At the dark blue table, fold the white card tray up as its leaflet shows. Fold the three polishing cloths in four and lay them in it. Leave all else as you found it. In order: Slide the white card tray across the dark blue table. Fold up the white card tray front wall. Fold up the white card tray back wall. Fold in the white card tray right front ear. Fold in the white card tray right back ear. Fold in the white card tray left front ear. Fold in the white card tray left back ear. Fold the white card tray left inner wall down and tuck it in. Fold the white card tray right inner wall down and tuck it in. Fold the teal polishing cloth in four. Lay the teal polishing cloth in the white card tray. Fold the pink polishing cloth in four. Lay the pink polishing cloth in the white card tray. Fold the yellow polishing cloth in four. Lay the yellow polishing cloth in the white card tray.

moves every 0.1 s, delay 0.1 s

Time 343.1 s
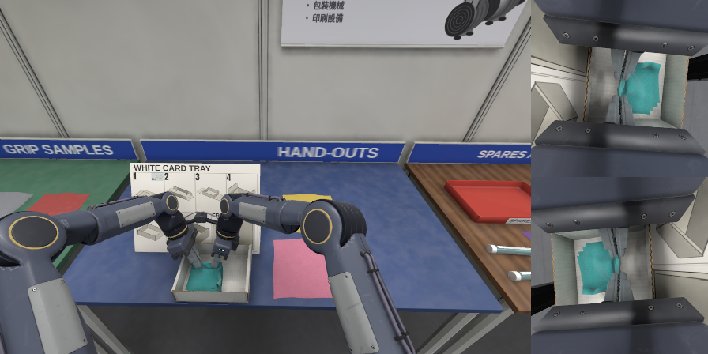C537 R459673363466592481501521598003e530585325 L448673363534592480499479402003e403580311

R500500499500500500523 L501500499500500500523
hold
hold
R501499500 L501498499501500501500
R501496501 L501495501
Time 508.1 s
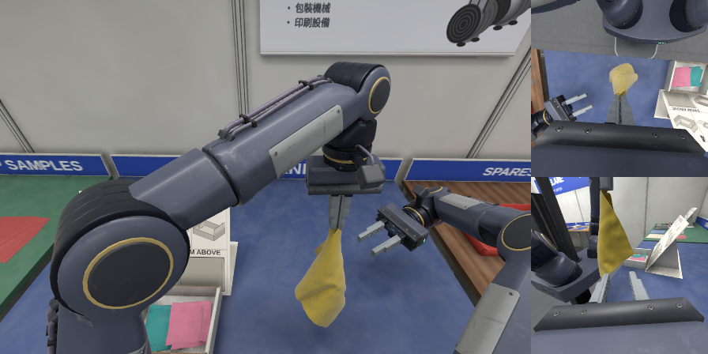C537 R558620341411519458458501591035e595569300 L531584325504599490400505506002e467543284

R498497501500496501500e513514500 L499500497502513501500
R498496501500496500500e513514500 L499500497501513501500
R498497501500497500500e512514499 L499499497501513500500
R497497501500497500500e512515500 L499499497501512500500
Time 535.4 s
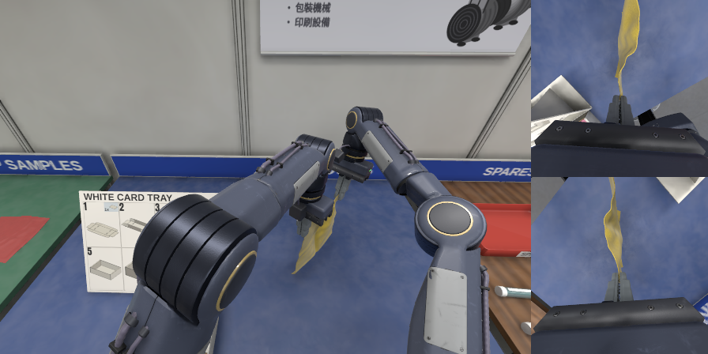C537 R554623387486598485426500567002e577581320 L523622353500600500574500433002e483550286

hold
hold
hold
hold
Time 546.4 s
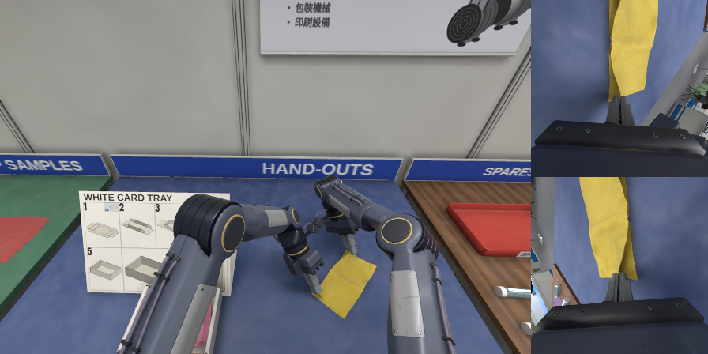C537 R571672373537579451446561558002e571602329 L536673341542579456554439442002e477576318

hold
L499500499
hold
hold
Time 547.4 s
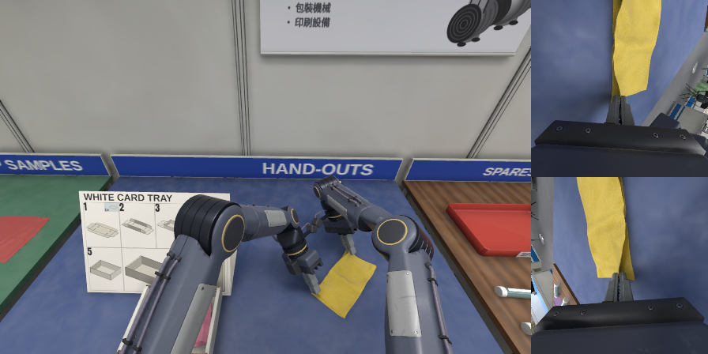C537 R571673373537579450447561558002e570604330 L536673342541579455553439442002e476577318

R502496496 L502496496
R502497497 L501496497
R500498498
R498498500500500500505 L498498500
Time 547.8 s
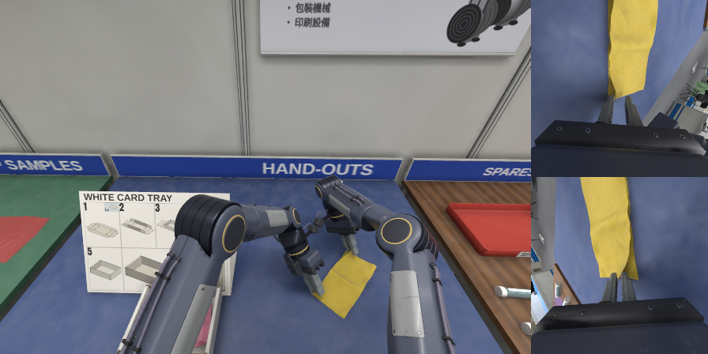C537 R572672373537579450447561558015e571602329 L537672341541579454554439442020e477576318

R495497502 L496498503
R494496504 L494497505e500502501
R493496505 L493496505e500501500
R493496505 L494495505500500500503
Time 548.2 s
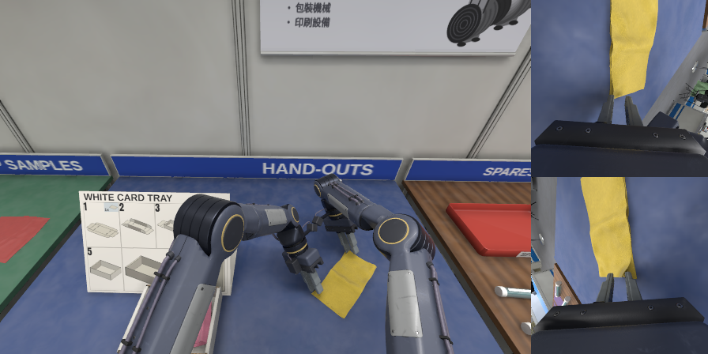C537 R571671374536579450446561558020e569603330 L536672342541579454554438442020e476576318

R493495505 L493495506
R494494505501500500503 L493495505501500501500
R495493503503499501500 L495493504503500502500
R497491501504499502504 L497491501504500503500
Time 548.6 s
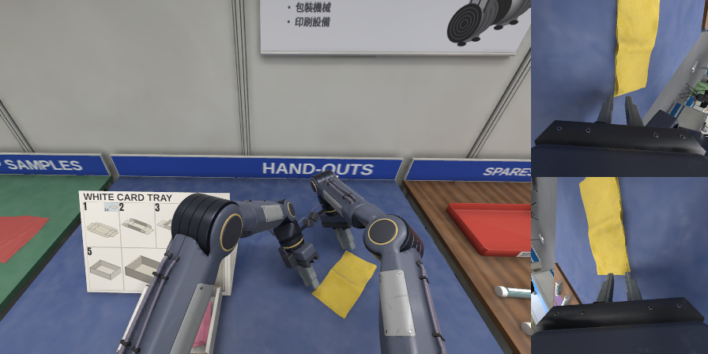C537 R568669377536579451447561558020e565604331 L533670345541579455554439442023e476576318

R499490500505500503500 L499490500504500503500
R499490500506500504505 L499490500505500504504
R499489499506499505500 L499489500505500505500
R499488499506500505500 L499489499505500505500
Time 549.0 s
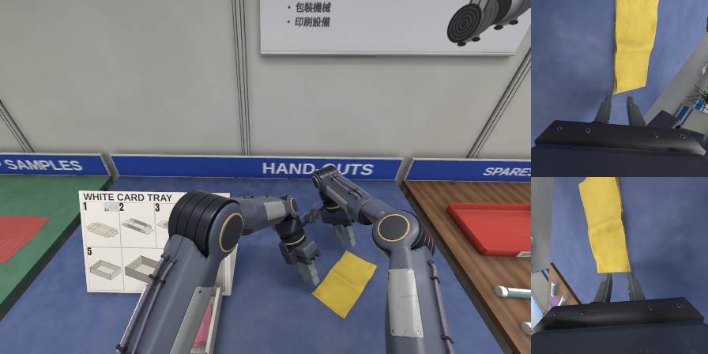C537 R567666377533584457444554562026e569599329 L532666345537584460557446438027e477571314

R499488499506500504500 L499489499506501505500
R500490497505502504503 L499490501506503504500
R502494493504506504500 L499494503505505503500
R503497490503509504500 L499497505504507502504
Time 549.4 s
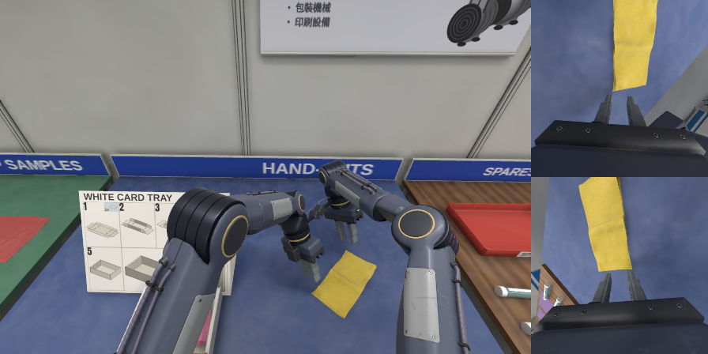C537 R567661377528589464441545567029e575592325 L532662346530589467559455433027e479566310

R504498487502511504500 L500498506504509501500
R504498487502512503500 L501499506505511500505
R503499486502513503500 L501500506505511499500
R502499486502513503504e519497489 L501500506504511499500
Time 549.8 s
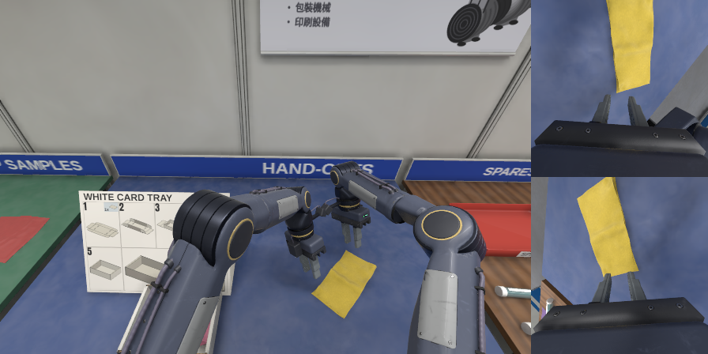C537 R569661373517592464450540577029e582588321 L533661349524592469550461423032e481568310

R502499486502513503500 L502499506504511499500
R502500487503513504505 L503499506505511499500
R501499487503513504500 L503500506505511499500
R501499486502513504500 L504500506505511499504
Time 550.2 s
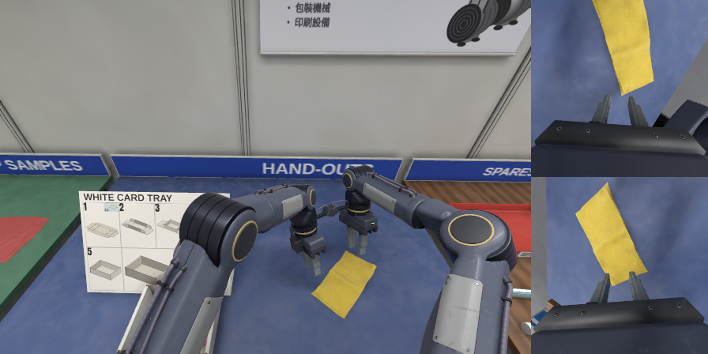C537 R570661367506594465464534587034e590586315 L534661352521593471536465414032e482570311

R500499487502513504500 L504500505505511499500
R500499488503514504500 L505499505504512498505
R499499488503514503500 L505499504504512498500
R499499488503513503504 L505500504504511497500
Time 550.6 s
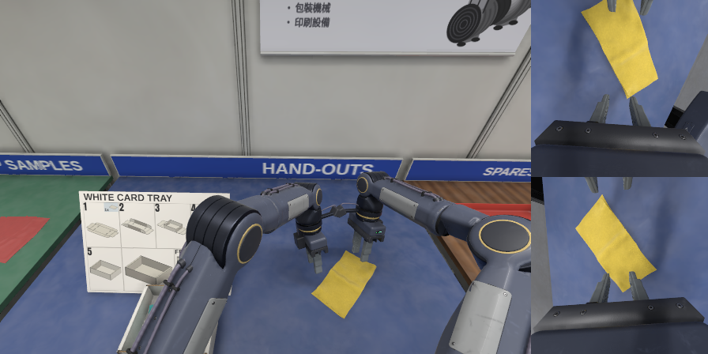C537 R571661362494595469480529594034e597582308 L536661355518595474520471406037e484572312

R498499488504513503500 L506499504505511497500
R497499489504513503505 L506500504504512497500
R497499490504513503500 L508499503504512497500
R498499491504513503505 L507500503504511497503
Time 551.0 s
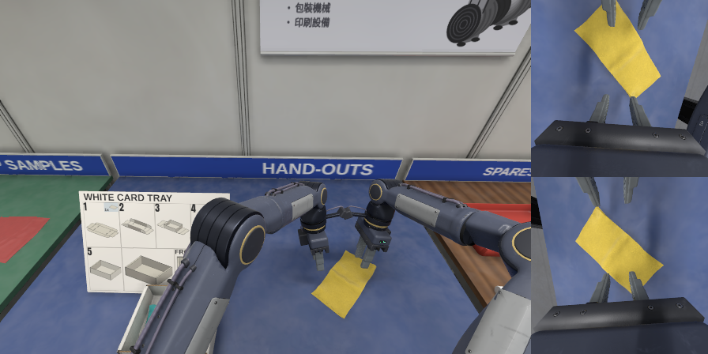C537 R570661357484596477498523597035e602577301 L539661357517596477502476403037e485574313

R498499490504513503500 L507499502504511497500
R497499491503512503500 L507500501503511497505
R496499492503511502500 L507500501503511497500
R496499492504511502500 L507499501503511496500
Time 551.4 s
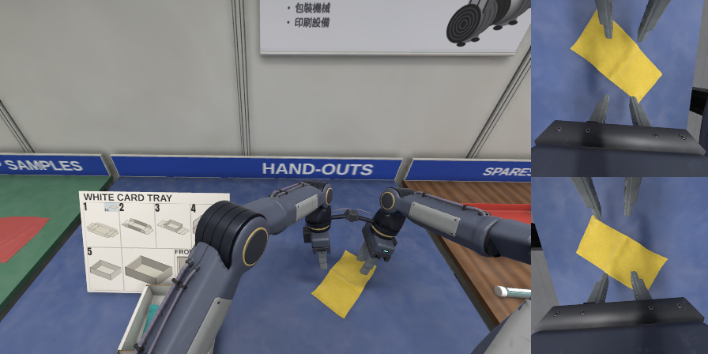C537 R569661354477596486516518597040e605573294 L542661358518596479484481403039e486576313

R497499492505512502503 L507499500503511496500
R497499493504512501500e504494486 L507499500503510496500
R496499494504511501500 L507500500503510497500
R496500495504510501500 L507500499502510497503
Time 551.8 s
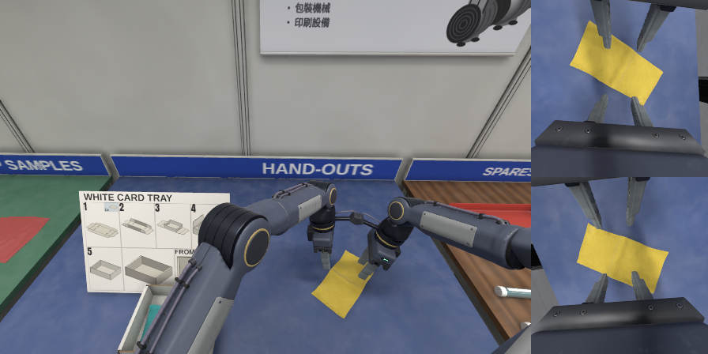C537 R568661351473596496532513594043e606569287 L546661359519596480468487406042e486578314

R497499495504510501500 L507499498502510496500
R497499495503510501500 L506499499502509496500
R497499496503510501503 L506499498502509496500
R497500496504509501500 L506499498501509497500e505506500
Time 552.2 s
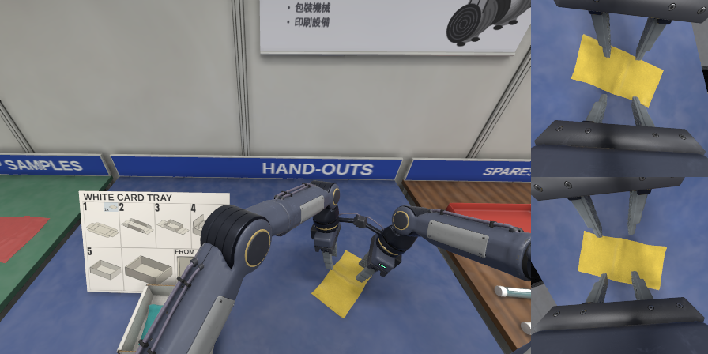C537 R567661349472596505546509588043e606565282 L549662359521596480454491412045e487580315

R497499496504509500500 L505499498501509497500
R497499497503508500504 L506500497501508497500
R497499498503508500500 L505499497501507497503
R498499498503508500500 L504499497501508497500
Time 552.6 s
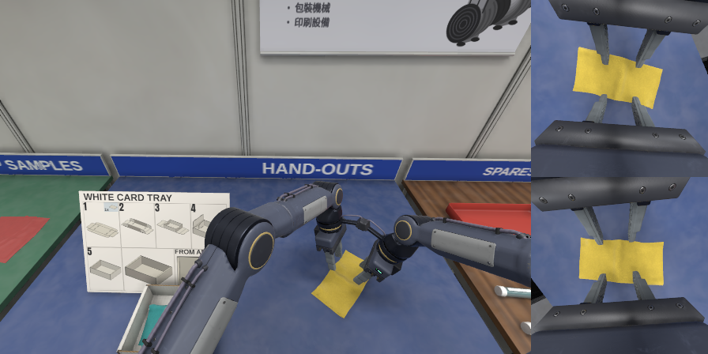C537 R566661348472595514557505582047e604562278 L552662358523595478443495418045e488582315

R498499497503507500500 L503499497501507497500
R498499497503506500500 L504500497501506497500
R497499498502506500500 L504499497501506497500
R498499499502505500500 L503499498500505498500
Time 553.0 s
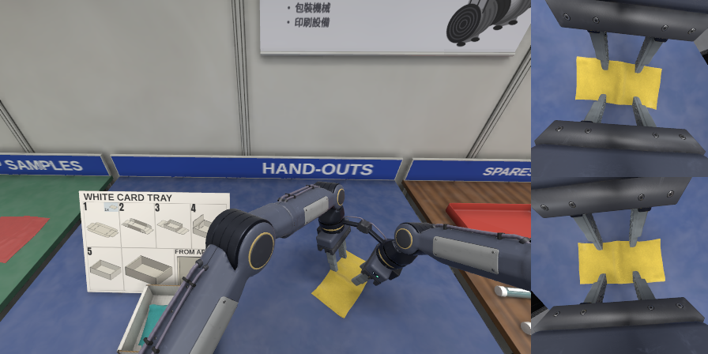C537 R565662347474594521566501575047e602559276 L554662357524594477434499425048e488583316

hold
hold
hold
R498501498 L499501498501500500500
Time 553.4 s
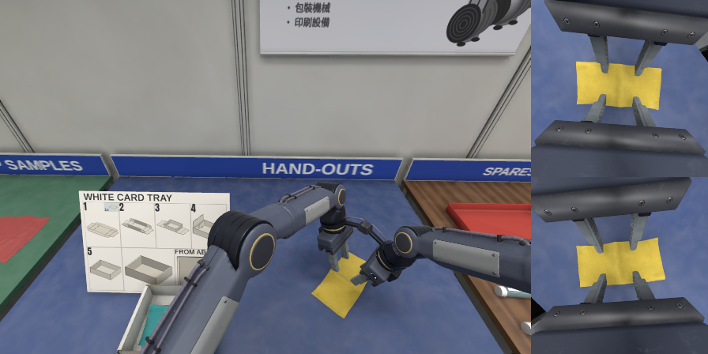C537 R565662347475594524569500572047e601558276 L555662357525594476431500428048e489584316

R498503498499500499500 L499503498
R499505499 L499504499
R499506500500500500503 L499506500
R499508499 L499508500
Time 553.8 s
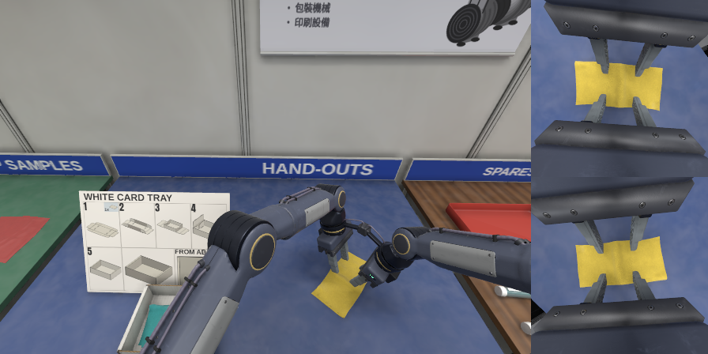C537 R565663347476594523569500572047e601558277 L555663357525594476431500428048e489584316

R500509498 L499509499500501500500
R500510498 L499510499
R499511499 L499511499500501500503
R499510499500501499500 L499511500
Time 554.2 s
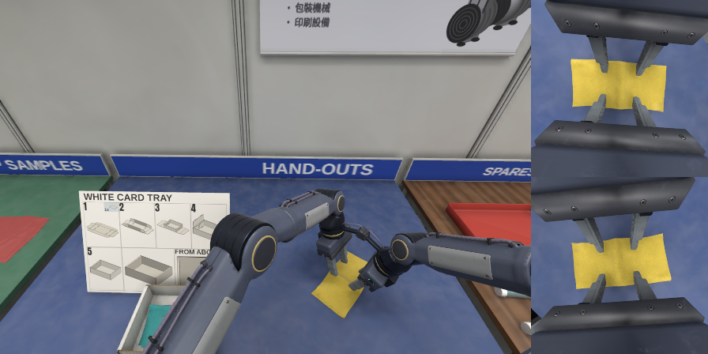C537 R565668347475594523569501572050e602560279 L555668357524594476430500429048e489586317

R499509499 L499510500
R499508499 L499509499
R500508499 L499507499
R500506499500501500500 L499505499501501499500
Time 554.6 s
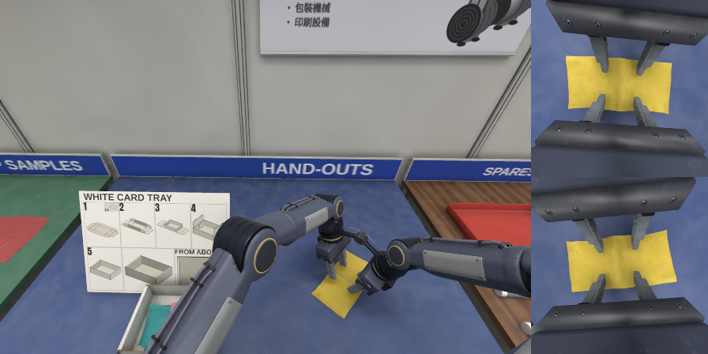C537 R565672347476594523570500571050e602562282 L555672357524594476430500429051e490589318

R500503499 L499503499
L499501499500500500500
R499500499
hold
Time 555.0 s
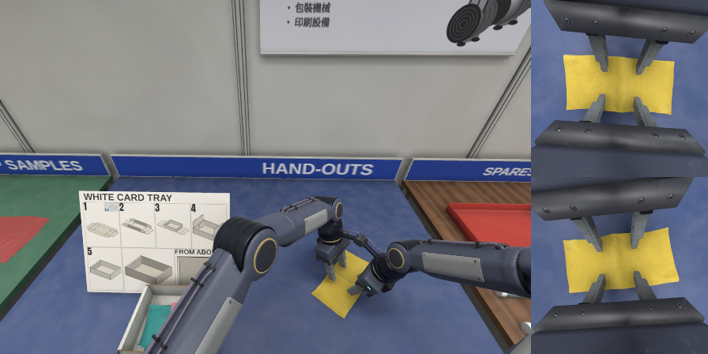C537 R565674347476594523571500571050e603563283 L555674357524594476429500429051e490590318

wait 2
L500500498
R499501500 L500502498
R499502500 L500503498
R498502500 L500503498
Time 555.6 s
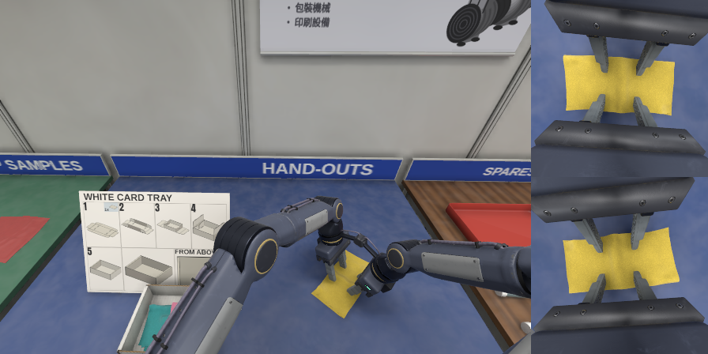C537 R565674347476594523571500571050e603563283 L555674357524594476429500429051e490590318

L500502498
R499501499501500500496 L500502498500500500494
R499501500 L500502498
R499502500500500500500 L500503498500500500494
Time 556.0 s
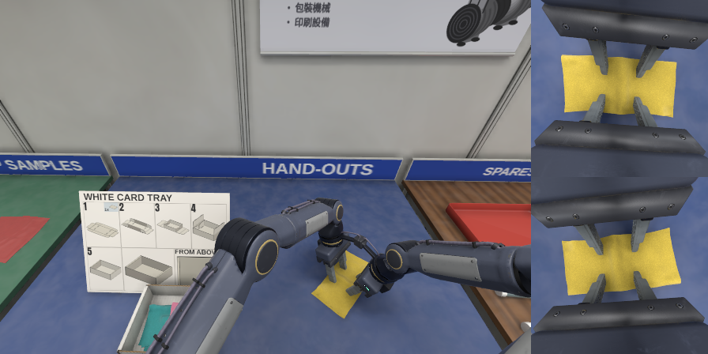C537 R565675347476594524571500571050e603563284 L556676356524594476429500429051e491591318

R499502500500500500504
R499502500
hold
R499502499500500500497 L498502499500500500496
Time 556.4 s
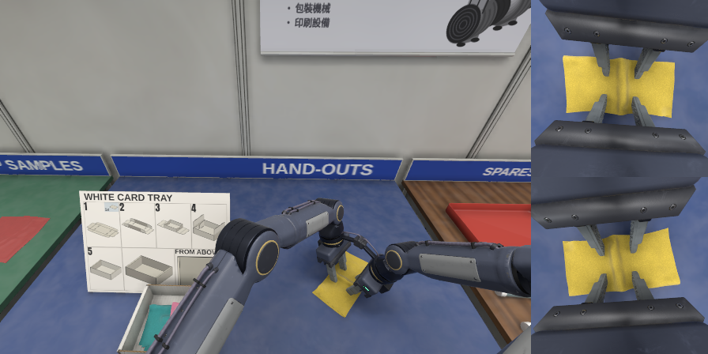C537 R565676348476594524571500571044e603564285 L556676357524594476429500429045e491591318

hold
L499503499
R499501499
hold
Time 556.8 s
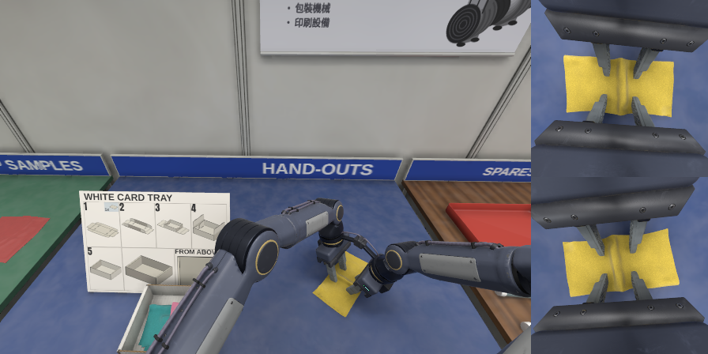C537 R565676348476594524571500571041e603564285 L556676357524594476429500429041e491591318

R499502499
R499502499500500500495 L498502499500500500496
hold
R499501499
